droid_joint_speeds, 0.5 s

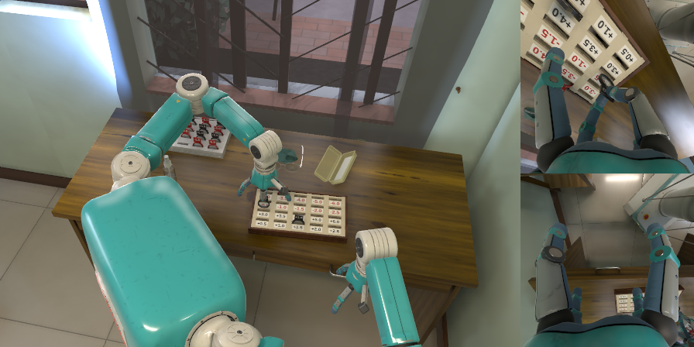R joints 75 71 -42 119 103 -108 -23, 397 -277 181, 0 0 -100, 0 100 0, 126, tips 0 -73 123, 72 0 123, 0 72 123, -72 0 123. L joints 93 55 -76 117 -83 85 -48, 403 155 97, -1 0 -100, -63 -78 1, 0, tips 0 7 123, 76 0 122, 0 -6 123, -75 0 122. Torso joints 304. Base. Camera -80 -592 1197, 35 56 -75, 85 -53 0

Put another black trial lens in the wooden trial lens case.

[0.00, 0.00, 0.00, 0.00, 0.00, 0.00, 0.00, 0.00, 0.000, 0.000, 0.000, 0.000, 0.000, 0.000, 0.000, 0.000, 0.000, 0.000, 0.000, 0.000, -0.04, -0.02, -0.02, 0.00, -0.05, -0.03, 0.00, 1.00, 0.000, 0.000, 0.000, 0.000, 0.000, 0.000, 0.000, 0.000, 0.000, 0.000, 0.000, 0.000, 0.000, 0.000, 0.000, 0.000]
